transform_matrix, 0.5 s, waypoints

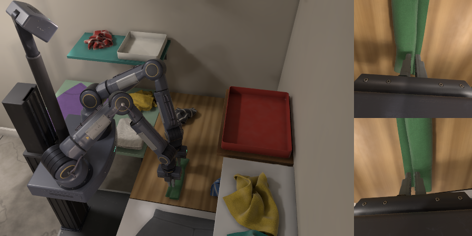R 474 -18 792, 6 -1 -100, 100 -6 6, 8. L 481 113 793, 6 0 -100, -100 6 -6, 8. Base. Camera 681 -927 2154, -13 70 -70, 99 16 -2
right matrix: 0.057 0.996 0.063 0.474 0.998 -0.057 -0.009 -0.018 -0.005 0.064 -0.998 0.792; gripper: 0.008
left matrix: -0.057 -0.997 0.058 0.481 -0.998 0.057 0.000 0.113 -0.003 -0.058 -0.998 0.793; gripper: 0.008
base: 0.000 0.000 0.000

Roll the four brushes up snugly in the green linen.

right matrix: 0.057 0.996 0.068 0.462 0.998 -0.057 -0.004 -0.018 0.000 0.069 -0.998 0.791; gripper: 0.007
left matrix: -0.056 -0.996 0.067 0.470 -0.998 0.056 -0.004 0.114 0.000 -0.067 -0.998 0.792; gripper: 0.007
